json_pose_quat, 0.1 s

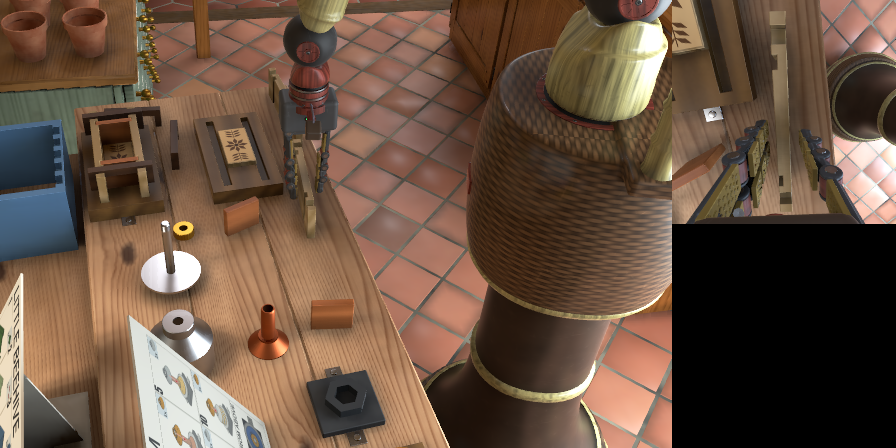R 486 22 59, 0 0 -100, -96 -26 0, 34. Base. Camera 362 1116 941, 4 -75 -66, -99 -10 5
{"arm": {"position": [0.486, 0.022, 0.059], "rotation": [0.000, -0.795, 0.606, 0.000], "gripper": 0.034}, "base": [0.000, 0.000, 0.000]}

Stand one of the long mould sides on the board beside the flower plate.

{"arm": {"position": [0.486, 0.023, 0.060], "rotation": [0.000, -0.793, 0.610, 0.000], "gripper": 0.000}}
